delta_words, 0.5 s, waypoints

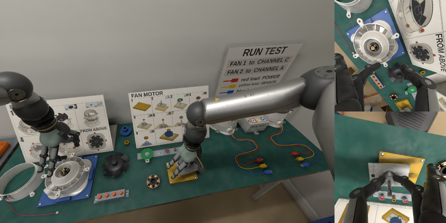R 95 594 296, 0 100 -1, -91 0 -41, 14, tips 0 -19 144, 23 86 142, 0 12 145, -23 87 141. L -399 497 307, 0 100 1, 34 -1 94, 43, tips 0 32 145, 23 -101 130, 0 -29 147, -23 -101 130. Base. Camera 657, 0 68 74, 100 0 0

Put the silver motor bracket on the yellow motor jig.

R left 31 down 4 near 7 cw 4 tipleft 1 close 14t500528486i500493503m500460473r500502498 L right 0 close 1t500500500i500498499m500500500r500498499 B500500500
